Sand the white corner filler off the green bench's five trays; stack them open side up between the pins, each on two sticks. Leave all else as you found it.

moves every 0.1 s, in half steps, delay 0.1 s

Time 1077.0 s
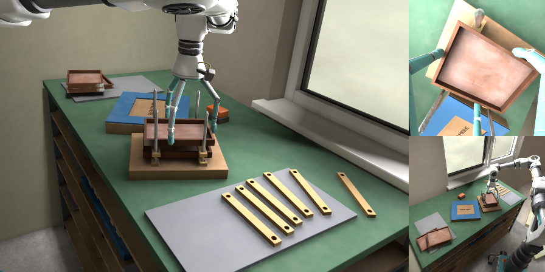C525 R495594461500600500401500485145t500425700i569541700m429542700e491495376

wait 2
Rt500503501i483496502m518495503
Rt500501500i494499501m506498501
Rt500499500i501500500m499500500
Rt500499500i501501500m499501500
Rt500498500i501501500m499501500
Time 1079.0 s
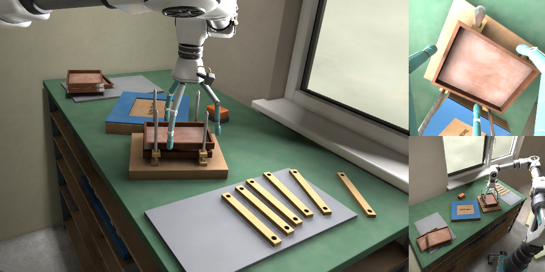C525 R495594461500600500401500486169t500409699i579546700m421546699e491496376

R496392498
R494370503500498500500
R493364511500496500500
R483386540500486500500e483420536
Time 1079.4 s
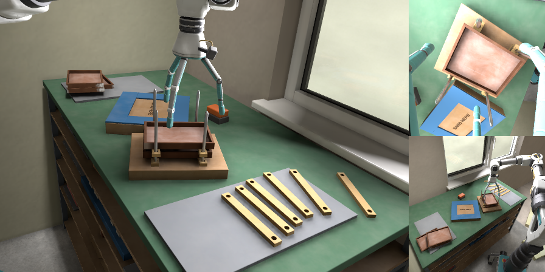C525 R495577461500600500401500485175t500406699i582548700m418548699e489490374

R472418573498474500500e489418573
R461452604498462500500e490418611
R455478627500456500500
R450490635502454500500
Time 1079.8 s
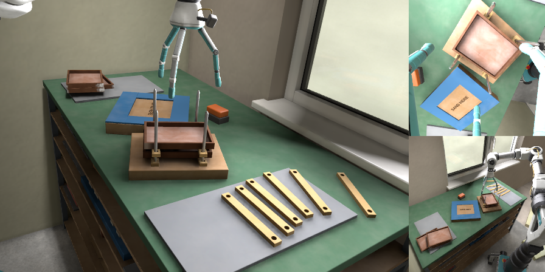C525 R491564473500600499404500471175t500406699i582548700m418547699e487476383

R448496637502452500500
R450500635502452500500
R450508633502450500500
R454528619502450500500
